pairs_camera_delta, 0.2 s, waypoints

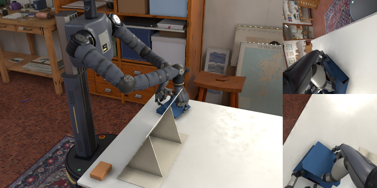R 206 59 1704, -35 62 70, 67 69 -27, 57, tips 15 2 124, 15 104 124, 6 43 74, -10 40 66, -21 39 60. L 155 52 1781, 47 87 -14, 84 -40 35, 38, tips 13 -11 114, 15 -84 116, 6 -43 74, -10 -40 66, -21 -40 60. Base. Camera 1666, -4 -88 -47

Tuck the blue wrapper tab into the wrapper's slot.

R: position x=+4 y=-1 z=-5 rotation rx=-2.3 ry=+1.3 rz=-2.3 grip=-14 thumb thumb_x=+0 thumb_y=+10 thumb_z=+1 index index_x=+0 index_y=-17 index_z=+3 middle middle_x=+0 middle_y=+0 middle_z=-2 ring ring_x=+0 ring_y=+0 ring_z=-2 little little_x=+0 little_y=+0 little_z=-2 | L: position x=+1 y=+8 z=+4 rotation rx=+0.2 ry=-0.7 rz=+0.7 grip=-4 thumb thumb_x=+8 thumb_y=-4 thumb_z=+1 index index_x=+0 index_y=+0 index_z=+0 middle middle_x=+0 middle_y=-1 middle_z=+0 ring ring_x=+0 ring_y=+0 ring_z=+0 little little_x=+0 little_y=+0 little_z=+1 | base forward=+0 left=+0 turn_left=+0.0
